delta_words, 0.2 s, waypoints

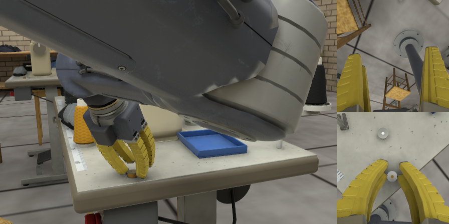R -69 246 662, 23 87 44, 89 0 -46, 21. L -406 -26 639, 0 100 0, 82 0 -57, 110. Camera 1094, 0 20 98, 100 2 0

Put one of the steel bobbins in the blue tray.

R up 13 tipaway 0 close 2 L right 0
